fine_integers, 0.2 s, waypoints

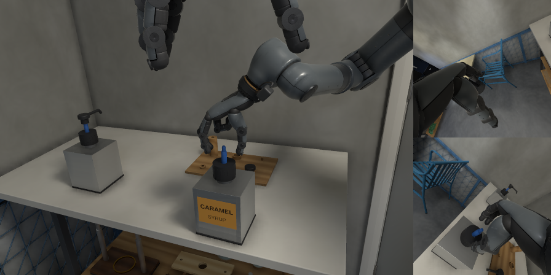R 526 -281 1021, 2 -1 -100, 91 -42 2, 56, tips 16 10 124, 27 82 125, 6 83 125, -13 42 60. L 571 87 1291, 0 0 -100, -100 0 0, 96, tips 17 13 122, 29 -106 123, 6 -107 125, -18 -107 121. Base. Camera 620 358 1322, -8 -92 -39, -99 12 -6
52555,-28142,102117,26301,16790,178,5631,1633,993,12355,2679,8239,12473,560,8308,12509,-1339,4197,6048,57071,8710,129141,22215,-22208,-9,9600,1685,1264,12196,2906,-10598,12349,560,-10690,12459,-1799,-10703,12099,0,0,0

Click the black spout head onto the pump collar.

51250,-30813,105093,26435,16573,154,5692,1594,965,12352,2650,8237,12472,560,8343,12512,-1334,4072,6590,57053,8689,129099,22211,-22210,-12,9600,1685,1264,12196,2906,-10598,12349,560,-10690,12459,-1799,-10703,12099,6,0,7
